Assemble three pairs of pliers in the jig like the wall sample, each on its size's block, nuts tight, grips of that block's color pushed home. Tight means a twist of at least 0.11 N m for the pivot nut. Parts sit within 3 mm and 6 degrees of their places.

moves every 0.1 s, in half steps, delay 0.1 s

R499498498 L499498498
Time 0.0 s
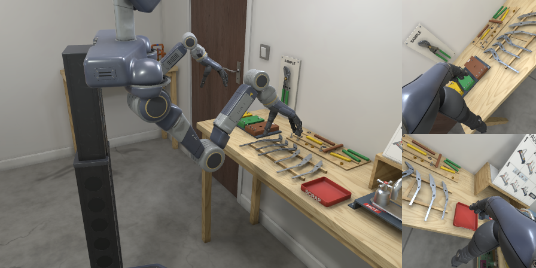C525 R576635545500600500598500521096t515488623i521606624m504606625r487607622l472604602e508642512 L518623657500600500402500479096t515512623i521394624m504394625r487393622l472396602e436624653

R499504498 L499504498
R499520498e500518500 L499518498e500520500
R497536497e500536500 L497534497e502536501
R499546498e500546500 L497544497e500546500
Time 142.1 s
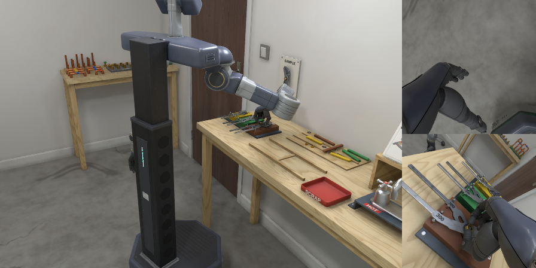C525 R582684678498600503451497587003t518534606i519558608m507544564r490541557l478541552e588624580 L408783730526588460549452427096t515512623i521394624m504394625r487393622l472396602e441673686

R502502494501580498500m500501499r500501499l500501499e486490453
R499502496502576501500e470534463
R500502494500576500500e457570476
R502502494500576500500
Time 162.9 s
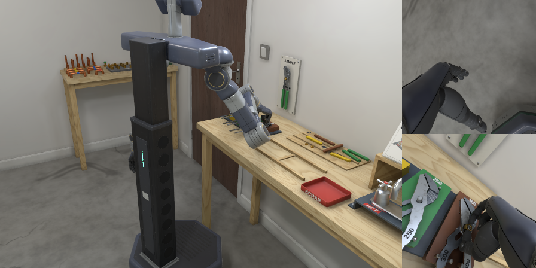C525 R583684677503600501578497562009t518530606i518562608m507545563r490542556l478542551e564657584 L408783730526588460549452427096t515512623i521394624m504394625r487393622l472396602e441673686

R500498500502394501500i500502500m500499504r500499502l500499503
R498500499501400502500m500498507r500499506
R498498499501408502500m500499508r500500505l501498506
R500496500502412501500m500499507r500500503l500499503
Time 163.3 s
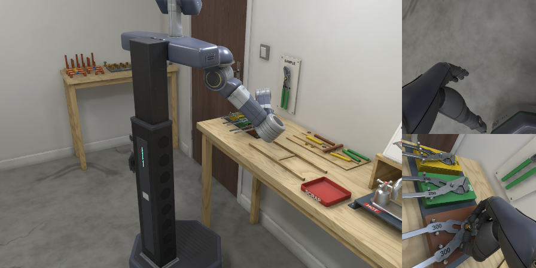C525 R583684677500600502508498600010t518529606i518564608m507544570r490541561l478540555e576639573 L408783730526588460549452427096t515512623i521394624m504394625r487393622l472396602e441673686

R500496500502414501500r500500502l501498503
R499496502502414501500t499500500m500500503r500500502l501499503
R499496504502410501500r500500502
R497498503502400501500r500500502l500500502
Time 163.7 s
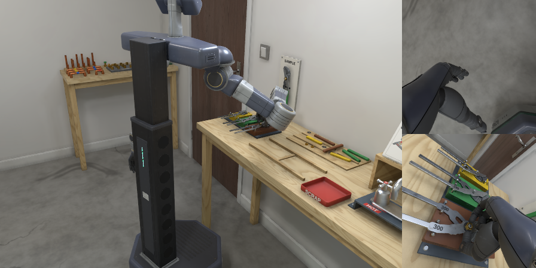C525 R583684678498600502444497583010t517529606i518564608m507543574r490541564l479539558e584631580 L408783730526588460549452427096t515512623i521394624m504394625r487393622l472396602e441673686

R496498501502394501500r500500502e533480594
R496498501502390501500r500500502l500500501
R496498499500390500500t500505500i500495500e525466616
R494500498500390500500
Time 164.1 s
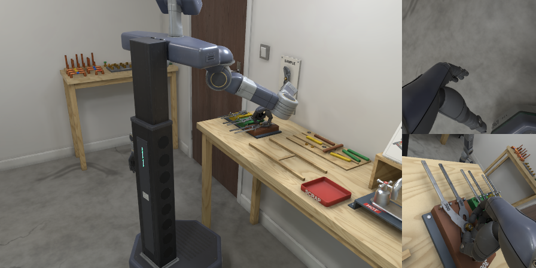C525 R582684678496600501404496526009t517530606i518564608m507544574r490541566l479539559e590626602 L408783730526588460549452427096t515512623i521394624m504394625r487393622l472396602e441673686

R497498497500400500500i500495500
R497498497500440500500i501494500e500476564
Rt500498500i500499499
Rt501501498i501497497m500500499r500500499l500500499
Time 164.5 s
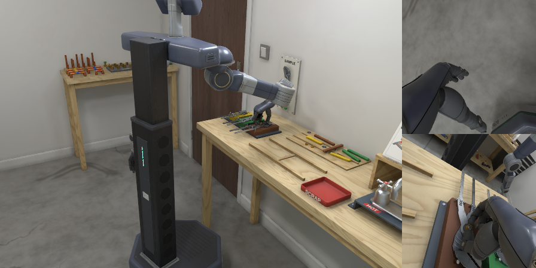C525 R581684678496600500402496479004t517533607i518559609m507544574r490541566l479539559e591622615 L408783730526588460549452428096t515512623i521394624m504394625r487393622l472396602e441673686

Rt501505497i501495496m500500497r500500497l501500497
R501500498t501507497i501494497
Rt500507497i501493497m500500497r500500497
Rm500500497r500500497l501500497
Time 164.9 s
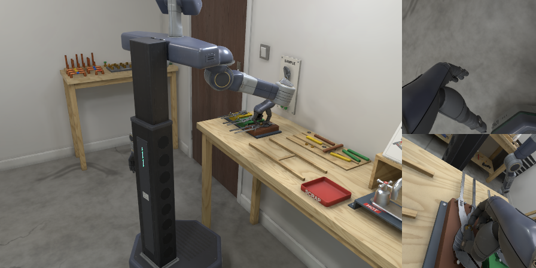C525 R582684678496600499402496480003t518533606i518559607m507544571r490541563l479539557e591622616 L408783730526588460549452427096t515512623i521394624m504394625r487393622l472396602e441673686

R501500498500510500500t501509496i502490496m500500497
R501502498500550500500t501515492i503485492m500500497r500500497
R502504499500590500500t502518490i504482490m500500497r500500497l500501498
R503504497500608500500t502519489i503482489m500500497e490534388
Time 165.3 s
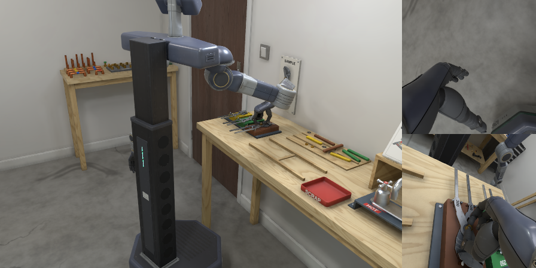C525 R582684678496600501401496514002t517534606i519558608m507544567r491540559l480539554e591626605 L408783730526588460549452427096t515512623i521394624m504394625r487393622l472396602e441673686

R505504497500612500500m500500497r499501498l500501498
R505506497500612500500r499501498e471528389
R505506497500610500500i503481488m500501498l500501499
R505506497500602500500
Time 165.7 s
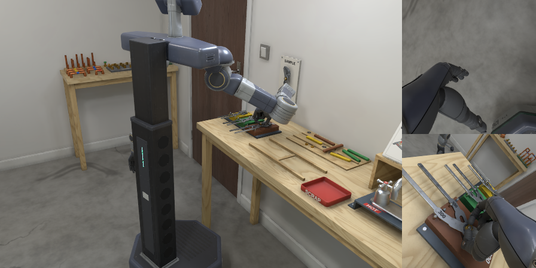C525 R582684678498600503451497587002t517534606i519559608m507544564r490541557l479541552e585631582 L408783730526588460549452427096t515512623i521394624m504394625r487393622l472396602e441673686

R503508495500594500500e462524438
R503506497500568500500r500501499l500501499e467530462
R503506497500532500500
hold
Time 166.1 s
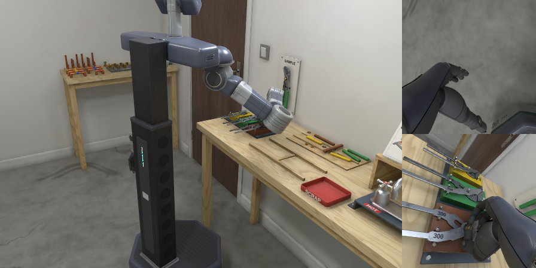C525 R582684678499600504487496599003t517534606i519559608m507545563r490542556l478542551e579635574 L408783730526588460549452427096t515512623i521394624m504394625r487393622l472396602e441673686

hold
R503506495498536499500
R503508495498570499500e464542488
R503508495500588500500e448572503
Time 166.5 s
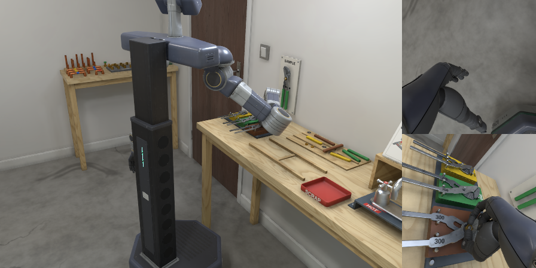C525 R582684678500600503512497599003t517534606i519559608m507545563r490542556l478542551e576639573 L408783730526588460549452428096t515512623i521394624m504394625r487393622l472396602e441673686

R503506495500596500500e440584525
R506506493501572498500
R506506493501534498500
R508506494498510499500t507518489r500501500
